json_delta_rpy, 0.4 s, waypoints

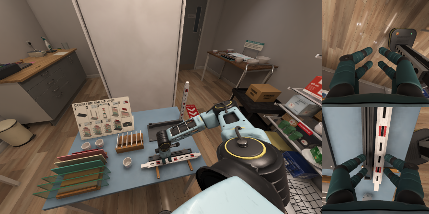R 349 -282 830, 4 -10 -99, -91 41 -8, 38, tips 19 -28 131, 19 27 131, -19 28 131, -19 -27 131. L 205 500 1109, 0 0 -100, 0 -100 0, 12, tips 19 15 131, 19 -14 131, -19 -14 131, -19 14 131. Base. Head -40 40. Camera 117 -54 1511, 59 -49 -64, -64 -77 0

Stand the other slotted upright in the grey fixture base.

{"right": {"position": {"x": -3.8, "y": 16.3, "z": -5.0}, "rotation": {"roll": 5.4, "pitch": 2.1, "yaw": -3.9}, "thumb": {"thumb_x": 0.0, "thumb_y": -0.5, "thumb_z": -0.1}, "index": {"index_x": 0.0, "index_y": 0.3, "index_z": 0.1}, "middle": {"middle_x": 0.0, "middle_y": 0.3, "middle_z": 0.1}, "ring": {"ring_x": 0.0, "ring_y": 0.2, "ring_z": 0.1}}, "left": {"position": {"x": -0.1, "y": -0.1, "z": 0.1}, "thumb": {"thumb_x": 0.0, "thumb_y": 0.2, "thumb_z": 0.1}, "index": {"index_x": 0.0, "index_y": 0.0, "index_z": 0.1}, "middle": {"middle_x": 0.0, "middle_y": 0.0, "middle_z": 0.1}, "ring": {"ring_x": 0.0, "ring_y": 0.4, "ring_z": 0.1}}, "base": {"forward": 0.2, "left": 0.0, "turn_left": 0.0}}
